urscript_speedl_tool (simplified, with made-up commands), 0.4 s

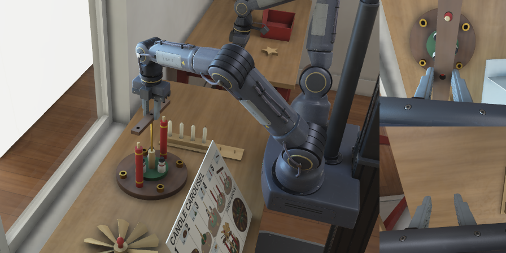R 231 861 1700, 0 100 0, -29 0 -96, 36. L -86 854 1283, 1 100 0, 90 -1 -43, 27. Base. Camera 1873, 2 57 82, 100 -4 0

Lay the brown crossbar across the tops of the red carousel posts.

right: speedl(in_tool([0.000, 0.000, 0.000, 0.00, 0.00, 0.00]), a=5)
right: rq_move(171)
left: speedl(in_tool([-0.003, 0.001, 0.016, 0.00, 0.00, 0.00]), a=5)
left: rq_move(255)
set_base([0.000, 0.000, 0.000])
